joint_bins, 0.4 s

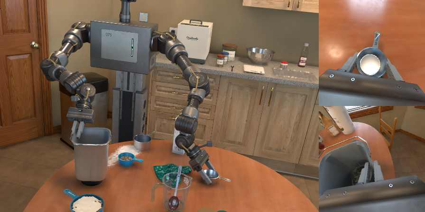R joints 69 2 -77 67 -37 -57 -74, 738 31 204, 78 10 -62, 13 -99 0, 12. L joints 66 42 -102 55 -59 -44 3, 571 614 23, 16 69 -71, 97 -23 0, 73. Torso joints 780. Camera 1870 606 868, -91 -18 -38, -23 97 8

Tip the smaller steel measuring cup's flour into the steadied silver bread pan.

128 129 127 129 131 128 128 103 128 128 128 128 129 128 128 235 128
